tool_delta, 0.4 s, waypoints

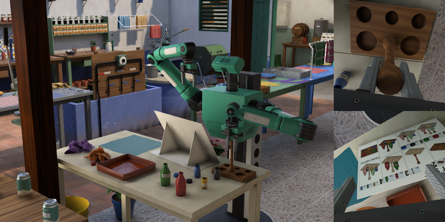R 128 446 2516, 3 100 3, 50 1 -87, 110. L 337 729 2153, 1 100 1, 70 0 -71, 30. Base. Camera 887, 0 24 97, 100 1 0

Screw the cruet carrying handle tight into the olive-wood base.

R499501500 L501499506500500534470
